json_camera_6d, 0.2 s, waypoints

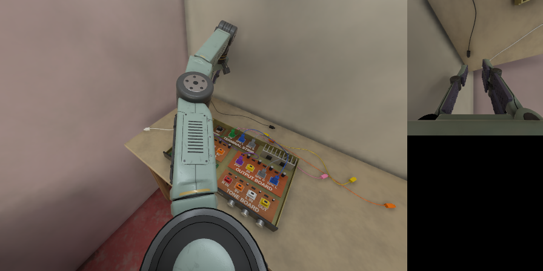R 41 -290 791, -19 44 88, -84 40 -38, 30. Base. Camera 548, 0 -67 -75
{"arm": {"position": [0.041, -0.290, 0.791], "rotation": [0.516, 0.805, -0.294, -0.836, 0.397, -0.380], "gripper": 0.030}, "base": [0.000, 0.000, 0.000]}

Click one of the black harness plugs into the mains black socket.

{"arm": {"position": [0.041, -0.273, 0.869], "rotation": [0.427, 0.889, -0.166, -0.870, 0.354, -0.343], "gripper": 0.030}, "base": [0.000, 0.000, 0.000]}
